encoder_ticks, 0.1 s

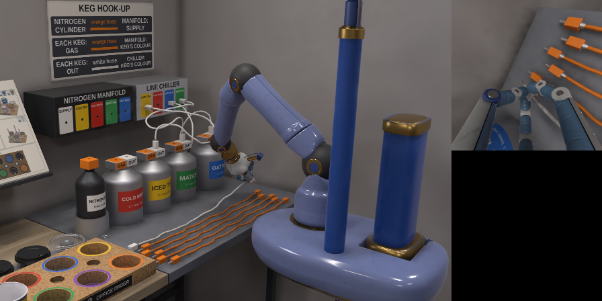R joints -2 47 -24 104 -55 35 -53, 495 -310 71, -4 -72 -69, 4 69 -72, 6, tips 0 -6 142, 12 2 145, -14 5 146. Torso joints 582. Base. Camera -568 1346 702, 56 -79 -26, -81 -58 2
2027,2578,1779,3230,1424,2451,1440,6,0,-6,142,12,2,145,-14,5,146,582,0,0,2048

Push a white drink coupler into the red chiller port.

2025,2574,1779,3233,1424,2452,1440,0,0,-2,139,-6,-3,135,6,-2,135,582,0,0,2048
